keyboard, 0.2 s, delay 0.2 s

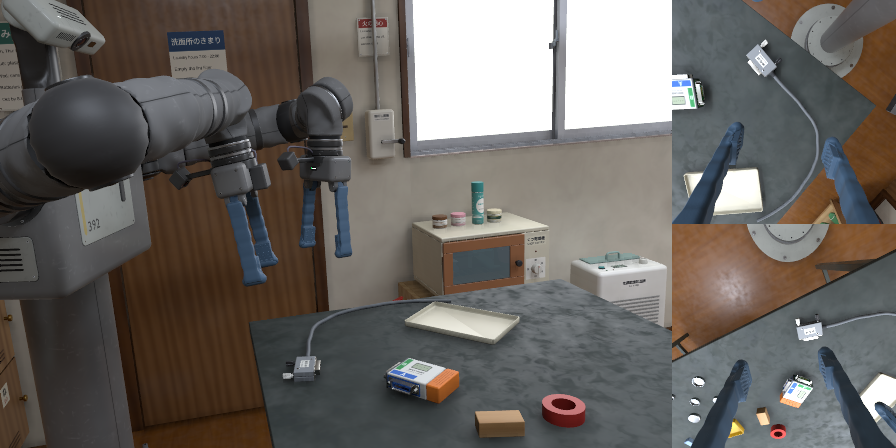R -132 236 849, 16 99 -1, 8 0 100, 81. L -37 251 1020, -7 100 -5, -62 -1 78, 94. Camera 448, -1 21 98, 100 6 0

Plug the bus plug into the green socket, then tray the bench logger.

R> d3 f17 w9 l1 L> d13 f8 s16 q8 j1
